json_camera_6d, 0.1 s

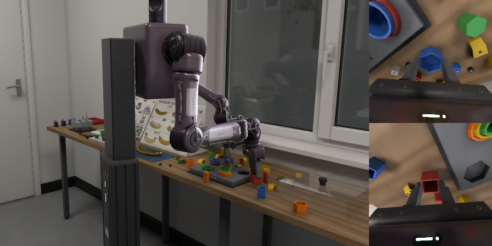R 302 211 1539, 16 96 24, -30 -18 94, 35. L 220 176 1845, 16 97 19, -3 -19 98, 47. Base. Camera 556, 1 -98 -19
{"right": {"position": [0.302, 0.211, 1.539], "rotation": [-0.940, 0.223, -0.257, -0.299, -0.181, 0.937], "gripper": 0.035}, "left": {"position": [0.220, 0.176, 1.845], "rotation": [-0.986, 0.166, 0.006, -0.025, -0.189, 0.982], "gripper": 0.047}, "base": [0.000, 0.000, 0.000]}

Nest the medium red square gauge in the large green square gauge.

{"right": {"position": [0.290, 0.176, 1.541], "rotation": [-0.934, 0.228, -0.277, -0.320, -0.180, 0.930], "gripper": 0.000}, "left": {"position": [0.220, 0.175, 1.845], "rotation": [-0.986, 0.166, 0.006, -0.025, -0.189, 0.982], "gripper": 0.037}, "base": [0.000, 0.000, 0.000]}
